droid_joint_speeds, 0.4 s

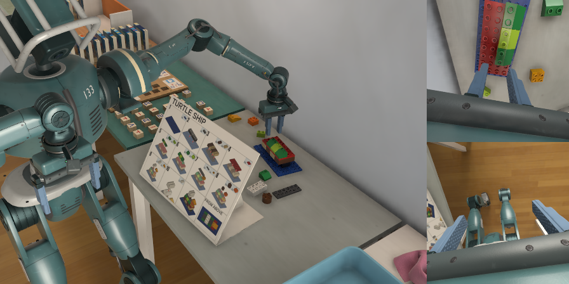R joints 116 40 -87 120 -62 97 -98, 330 -124 1112, 0 0 -100, 0 -100 0, 110. L joints 53 104 -84 76 -73 64 -56, 226 695 864, 0 0 -100, -40 -92 0, 33. Torso joints 388. Base. Camera 1105 -446 1795, -59 57 -57, 69 73 1

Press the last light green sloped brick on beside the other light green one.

[0.00, 0.00, 0.00, 0.00, 0.00, 0.00, 0.00, 0.00, 0.20, 0.11, -0.48, -0.28, 0.28, -0.13, -1.12, 0.59, 0.000, 0.000, 0.000, 0.000]
